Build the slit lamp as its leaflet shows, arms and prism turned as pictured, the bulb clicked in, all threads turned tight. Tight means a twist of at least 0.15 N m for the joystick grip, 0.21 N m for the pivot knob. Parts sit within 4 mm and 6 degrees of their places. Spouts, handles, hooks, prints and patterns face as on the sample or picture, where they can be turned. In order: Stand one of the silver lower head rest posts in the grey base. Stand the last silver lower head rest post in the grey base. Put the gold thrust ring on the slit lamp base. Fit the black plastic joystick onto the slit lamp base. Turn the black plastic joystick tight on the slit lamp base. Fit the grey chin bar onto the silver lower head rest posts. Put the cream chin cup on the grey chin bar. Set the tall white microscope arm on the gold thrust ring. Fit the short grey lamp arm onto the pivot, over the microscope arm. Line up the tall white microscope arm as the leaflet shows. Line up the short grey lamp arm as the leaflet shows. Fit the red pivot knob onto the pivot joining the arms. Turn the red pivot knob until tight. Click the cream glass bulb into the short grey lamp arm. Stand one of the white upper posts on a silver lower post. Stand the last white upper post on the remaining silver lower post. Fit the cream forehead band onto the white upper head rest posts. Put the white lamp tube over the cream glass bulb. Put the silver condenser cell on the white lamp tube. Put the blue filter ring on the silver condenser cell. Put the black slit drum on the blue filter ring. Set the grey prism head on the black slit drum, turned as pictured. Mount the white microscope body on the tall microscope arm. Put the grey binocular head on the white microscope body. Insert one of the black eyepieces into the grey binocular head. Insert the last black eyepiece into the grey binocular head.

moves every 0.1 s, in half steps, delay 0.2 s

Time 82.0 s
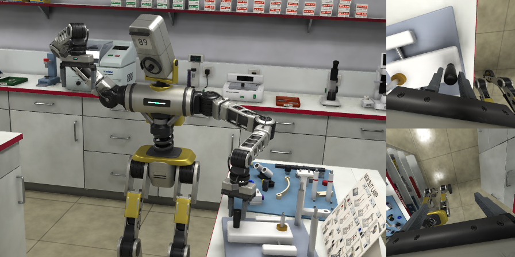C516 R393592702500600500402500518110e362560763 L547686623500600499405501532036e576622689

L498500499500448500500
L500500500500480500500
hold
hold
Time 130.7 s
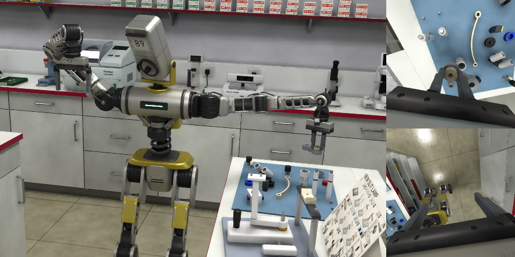C516 R391592688500600500401500517110e360560749 L645658739500600501422500563030e583617774

hold
hold
hold
hold
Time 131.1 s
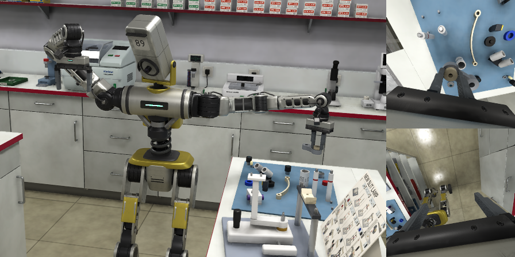C516 R392592689500600500401500517110e360560749 L645658740500600500422500563030e583617774

L488498477500506504500
L473500451501512509500e509482489
L461500424502516512500e514466482
L451500412501520513500e519464476
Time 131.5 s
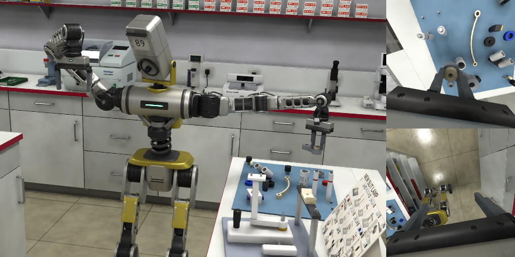C516 R392592689500600500401500517110e360560749 L644658737498600500424499565030e584616773

L446500403498522514500e522466464
L447500401497522516500e525480456
L447496399497522516500e522480453
L447492399496522514500e525480446
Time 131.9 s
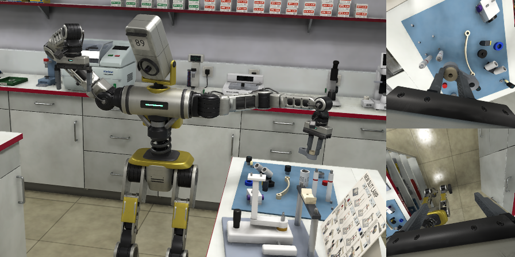C516 R391592689500600500401500517110e360560749 L633658718489599501435491576030e589610766

L447492401495522511500e524490443
L448488402496522509500
L450486403497522507500
L448482402495522507500
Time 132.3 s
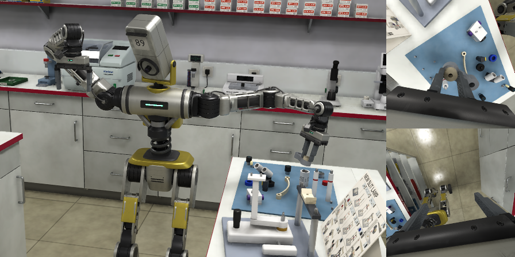C516 R392592689500600500401500517110e359560749 L622657696479598501449488585030e594607754

L448480402493522506500
L450480403494522504500e512512427
L453482402494522499500e509512419
L454484400494522498500e503510416
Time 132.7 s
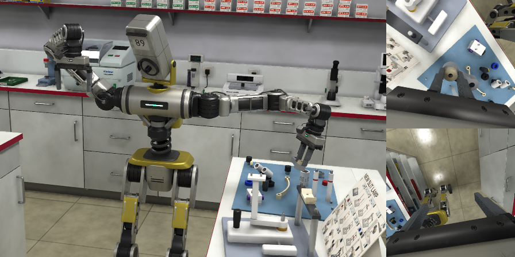C516 R392592689500600500401500517110e359560749 L611654675475597502465489593030e597608738

L451490401495520496500e499510415
L451498401493520495500
L453504402494522493500
L455512402495522491500
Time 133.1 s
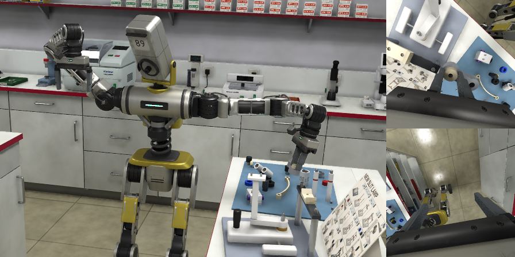C516 R392592689500600500401500517110e360560749 L600651654478597502480494598030e597610720

L455520402496522489500
L454526404497522488500
L455532407496522485500e464506415
L458538410496522485500e457506418
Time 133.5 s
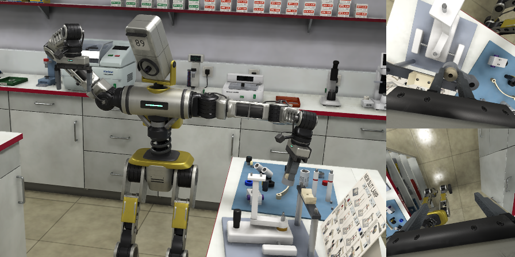C516 R392592689500600500401500517110e360560749 L591655633484599502496498600030e591613700

L464544417497522486500e453508428
L470548428497520486500
L478546449498516488500
L488544471499510493500
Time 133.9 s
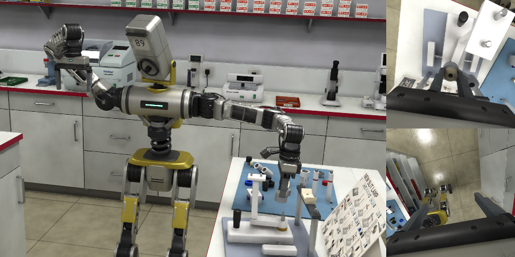C516 R391592689500600500401500517110e360560749 L582664614495600501513499599030e581614684

L498530488
L501514498499502497500
L500504500
hold
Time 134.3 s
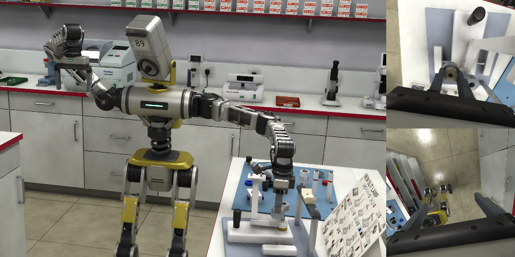C516 R392592689500600500401500517110e360560749 L580672608499600501519500598030e578617680

hold
hold
L499502502
L500506500
L500510500
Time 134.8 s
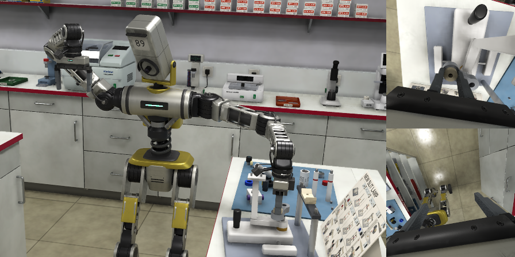C516 R392592689500600500401500517110e360560749 L579672608500600500519500598030e578617680

L498512499
L499512502
L500512500
L500510500
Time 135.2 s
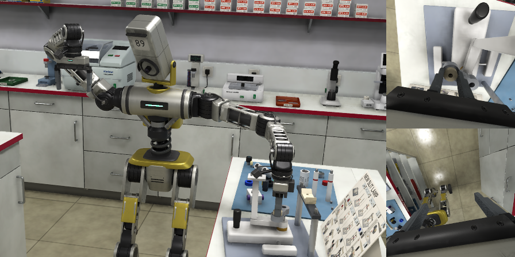C516 R392592689500600500401500517110e360560749 L579675608500600500519500598030e578618680

L500508500
L500506500
L500506500
L500508500
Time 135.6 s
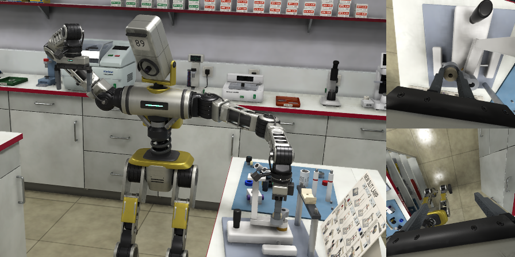C516 R391592689500600500401500517110e360560749 L579677608500600500519500598030e578619680

L500508500
L500504500
hold
hold
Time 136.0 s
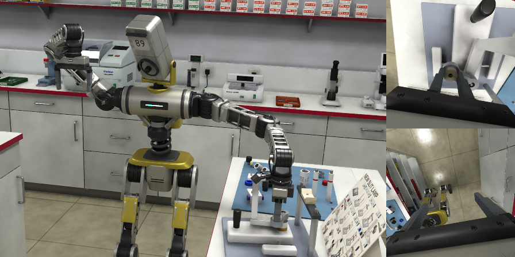C516 R392592689500600500401500517110e360560749 L579679608500600500519500598030e578619680

L500508500
L502516501500498500500
L502516501
L500510500500498500510
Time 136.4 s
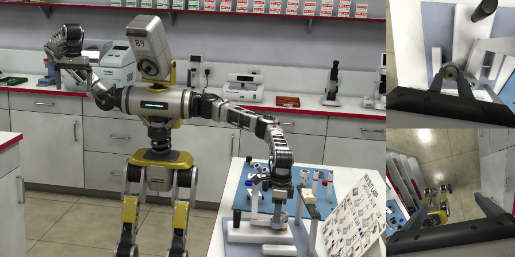C516 R391592689500600500401500517110e360560749 L579681608500600500519500598030e577620680

hold
hold
L500502500
hold
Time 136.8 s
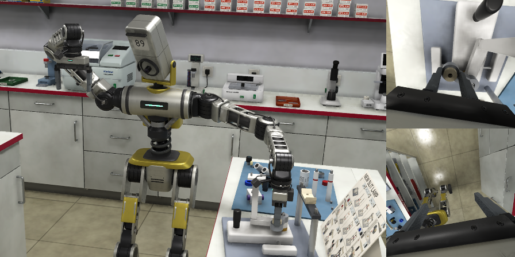C516 R391592689500600500401500517110e360560749 L580682608500600500518500598040e577620680

hold
L500478500
L500452500
L500426500
L499412502501500498500
L495404507
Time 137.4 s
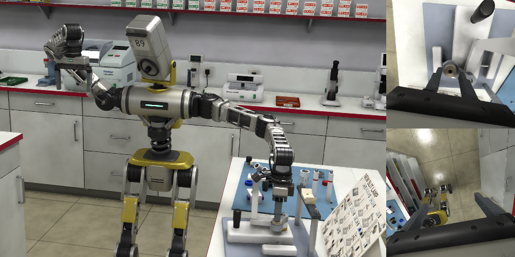C516 R391592689500600500401500517110e360560749 L579673608500600500518500598040e578617680

L491404511501502498526
L485410520
L480418526
L471428538501502498500
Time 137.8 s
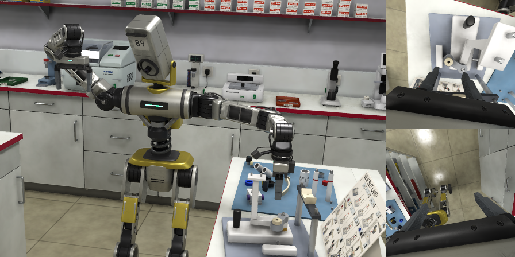C516 R391592689500600500401500517110e360560749 L578653611501600500519499598066e579611682

L463438545
L462448549
L465458546500500500500
L470474539
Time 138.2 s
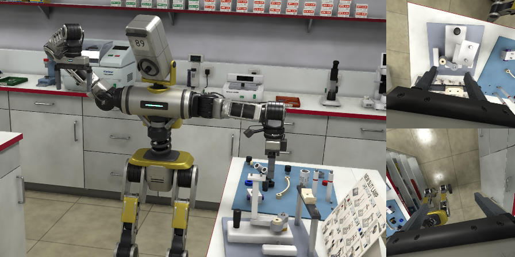C516 R391592689500600500401500517110e360560749 L571639620502600500520499598066e583608686

L477492529501502498500
L484516517
L492532508
L498528504
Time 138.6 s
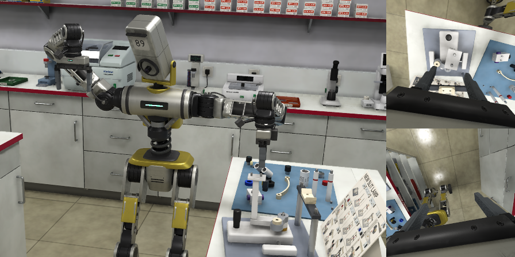C516 R391592689500600500401500517110e360560749 L565637626504600500521499598066e585608690

L499514502
L500504500
L500502500
hold
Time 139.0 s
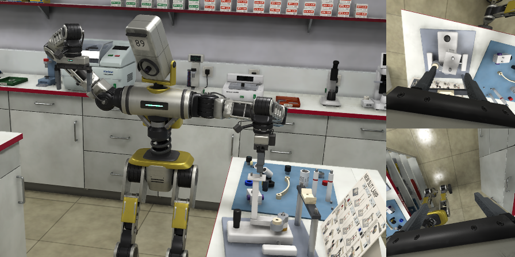C516 R391592689500600500401500517110e360560749 L565641627503600500521499598066e586609691

hold
hold
L501516498
L501532498
L501538498499498502500
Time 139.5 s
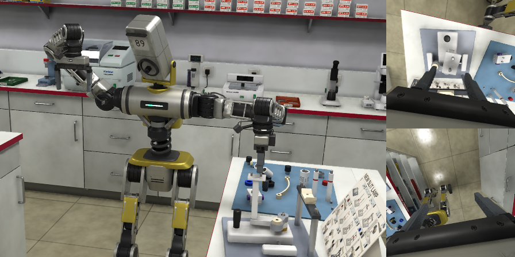C516 R391592689500600500401500517110e360560749 L565641627503600500521499598066e586609691

L500534500
L500532500500500500500
L500530500
L500520500
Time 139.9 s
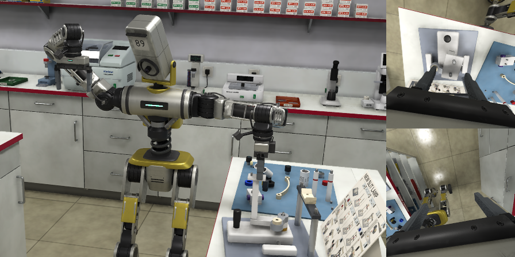C516 R391592689500600500401500517110e360560749 L565649627503600500520499598066e587611693

hold
hold
L500500500500500500460
L500500500500500500460
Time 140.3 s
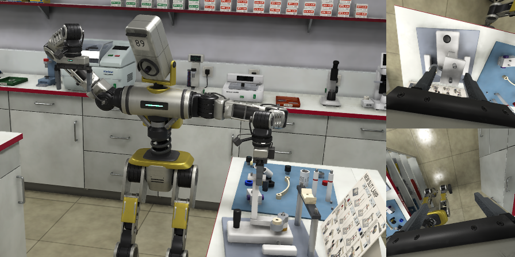C516 R391592689500600500401500517110e360560749 L565652627503600500520499598066e587612693

L500500500500500500460
L500500500500500500490
L500500500500500500490
L500500500500500500490
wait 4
L499500497500496500500
L499500493500492500500
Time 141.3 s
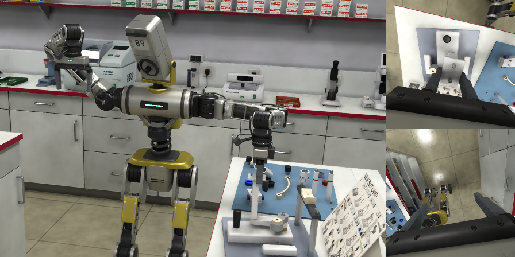C516 R391592689500600500401500517110e360560749 L565652626503600500520499598041e587612693

L498500490500490500500
L498500490500488500500
L498500488500486500500
L498500488499484502500
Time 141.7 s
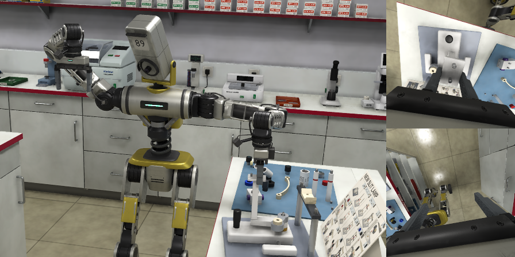C516 R391592689500600500401500517110e360560749 L565652625503600501513499599041e586612691

L500500489500486500500
L499500491500488500500
hold
L499500497500496500525
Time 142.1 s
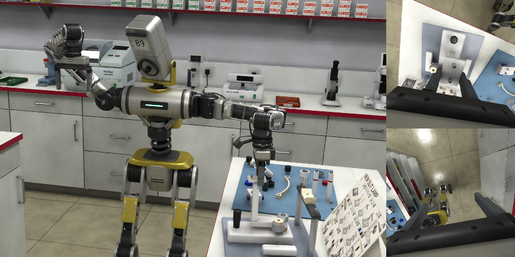C516 R391592689500600500401500517110e360560749 L565652623503600501503499600041e585612689

hold
hold
hold
hold
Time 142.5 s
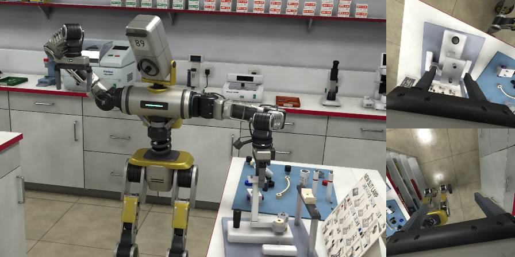C516 R391592689500600500401500517110e360560749 L565652622503600501501499600066e585612689

hold
L500474500e498486499
L500448500500498500500
L499438497500492500500
L497442492500482500500
L493454480500472500500
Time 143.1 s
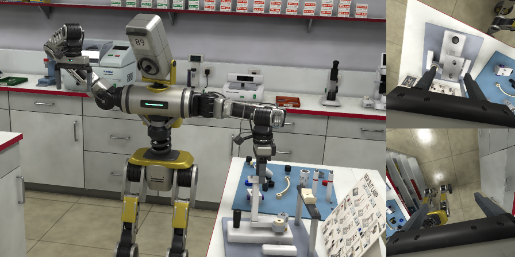C516 R391592689500600500401500517110e359560749 L565645622503600501500499600066e584609688

L490470467498466499500
L488488458498464499500
L487502453500462500500
L492516453500462500500
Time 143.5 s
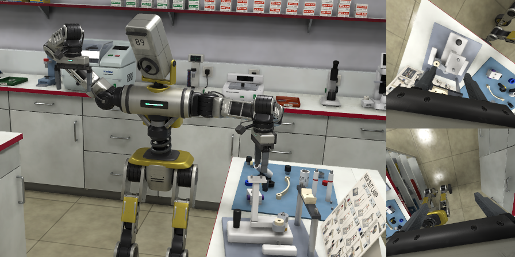C516 R391592689500600500401500517110e359560749 L563637617503600501479500598066e579606681

L497524455498462499500
L506532461498464499500
L512536468498464499500
L517542477498462499500
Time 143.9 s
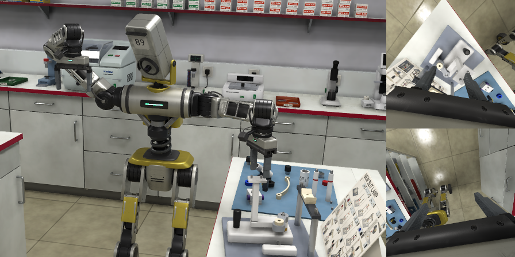C516 R391592689500600500401500517110e359560749 L562640607502600502452500588066e572606674

L522544483498462499500
L528544490500464500500
L531542498500464500500
L533540503498464499500
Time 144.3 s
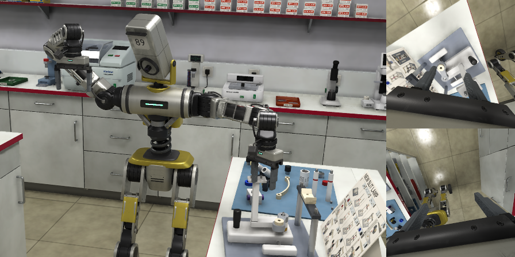C516 R391592689500600500401500517110e359560749 L566649603502600502430500571066e570609672

L534538508498462499500
L534538512499462497500
L534538512501462498500
L531540513500464500500
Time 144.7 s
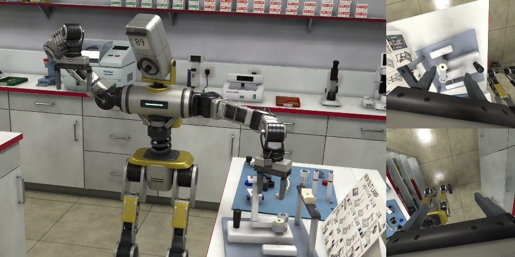C516 R391592689500600500401500517110e359560749 L573658604502600502413501549066e572613675

L529542513498464499500
L523544512499464497500
L518544508501466498495
L511540505500472500500
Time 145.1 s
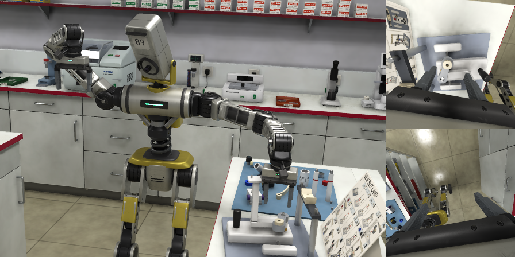C516 R391592689500600500401500517110e359560749 L580667606503600502403502524066e575616677

L504534502498480499500
L502522501498490499500
L500512500
L500506500
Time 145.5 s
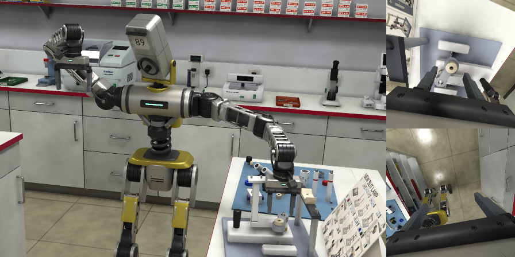C516 R392592689500600500401500517110e359560749 L581675607503600502400503505061e575619678

hold
hold
L500500500
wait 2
L500516500502500501500
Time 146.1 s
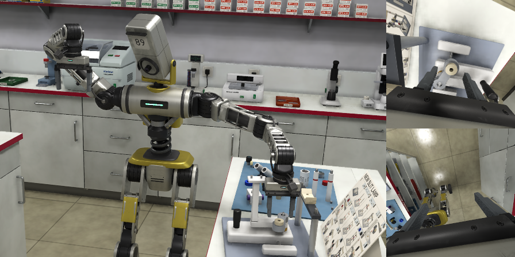C516 R391592689500600500401500517110e359560749 L581676607503600502400503505061e575619678

L500532500
L498538499
L500534500
L500532500
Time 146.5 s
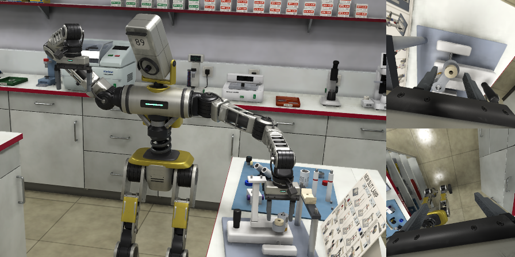C516 R391592689500600500401500517110e359560749 L581681607503600503400502505061e574621677

L500530500
L500518500
L500506500
hold
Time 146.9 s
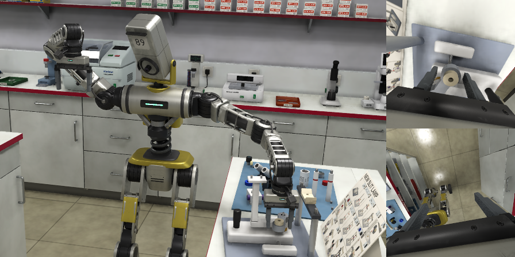C516 R391592689500600500401500517110e359560749 L581687607503600503400502505061e573623677

L500500500500500500460
L500500500500500500460
L500500500500500500460
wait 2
L500500500500500500460
L500500500500500500490
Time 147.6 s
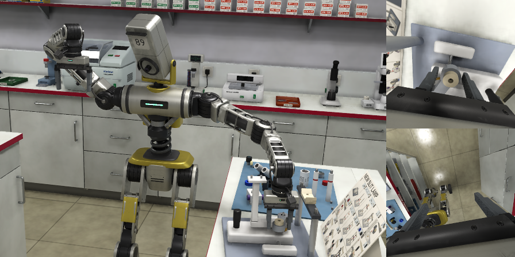C516 R391592689500600500401500517110e359560749 L581687607503600503400502505043e573623677

L500500500500500500490
L500500500500500500490
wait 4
L497498501500502500500
L497498501500506500500
L495496502499510502500
L492496503498514504500
L492496503497514503500
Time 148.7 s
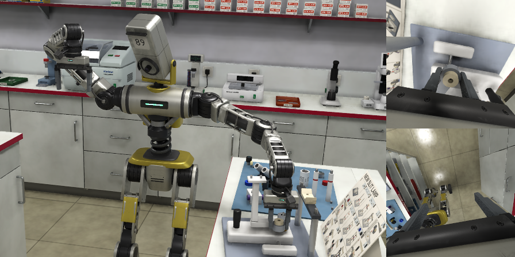C516 R392592689500600500401500517110e359560749 L581687608502600503400502508043e574623678

L494498504497512503500
L497500503499508502500
L497504501499504502519
hold
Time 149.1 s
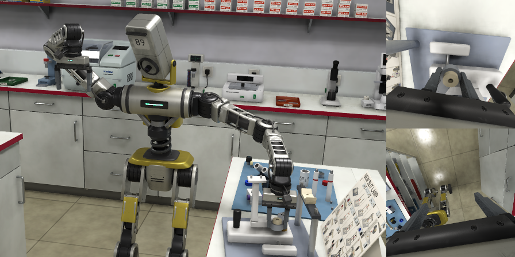C516 R391592689500600500401500517110e359560749 L580687608500600501402500517043e576623679

hold
hold
hold
hold
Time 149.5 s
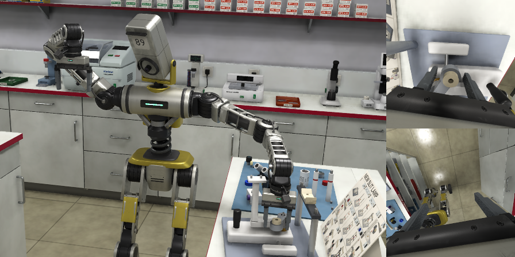C516 R391592689500600500401500517110e359560749 L579687608500600500402500518062e576624680

L499476493
L499450487
L497430481500496500500
L500424485500492500500
L509422499500486500500
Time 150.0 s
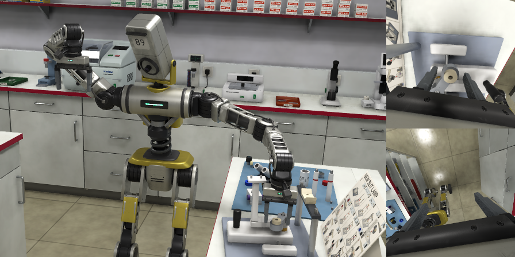C516 R391592689500600500401500517110e359560749 L579678606500600500402500517062e575620678

L520422515501478498500
L530422532501474498500
L535426541500474500500
L534440543502478501500
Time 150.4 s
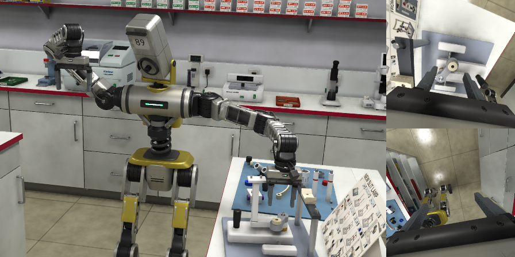C516 R391592689500600500401500517110e359560749 L583661608500600500400500503062e578614680

L524456534502484501500
L514476519500492500500
hold
hold
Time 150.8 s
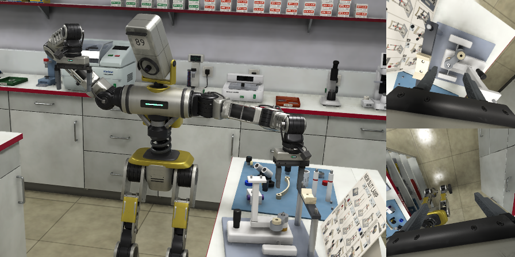C516 R391592689500600500401500517110e359560749 L588651615500600500400500491062e583611686

hold
hold
B499500500
L500500500 B494500500
B483500500
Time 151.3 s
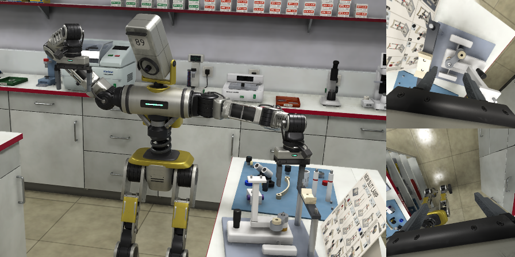C516 R391592689500600500401500517110e359560749 L588651615500600500400500491062e583611686

B471500499
B459500499
B450500499
B443500499
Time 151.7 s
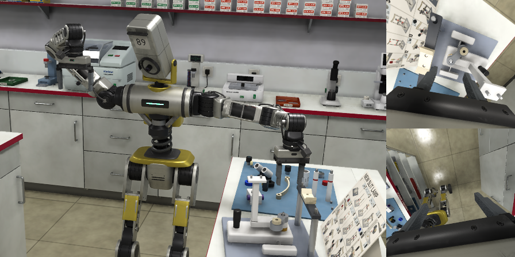C516 R393592697500600500401500517110e361560761 L589651624500600501400500491062e584611696

B438500498
B434500498
B434500499
B436500499
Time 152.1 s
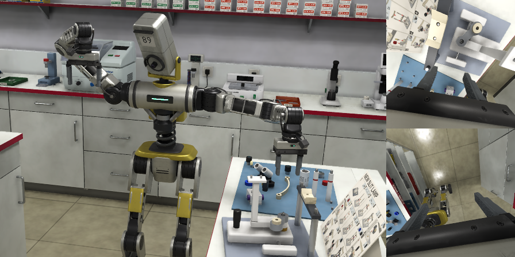C516 R397592722500600500401500517110e365560787 L593651648500600500400500491062e588611722

B440500499
B446500499
B454500499
B464500499
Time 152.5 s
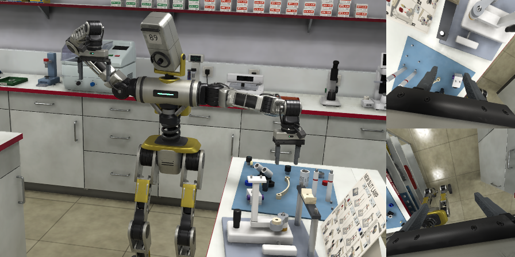C516 R401592750500600500402500517110e370560813 L597651674500600500400500492062e593611747

B476500499
B488500500
hold
hold
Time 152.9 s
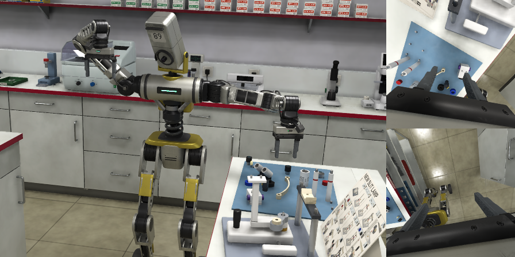C516 R404592764500600500402500518110e372560825 L599651688500600500400500492062e595611758

hold
hold
hold
hold
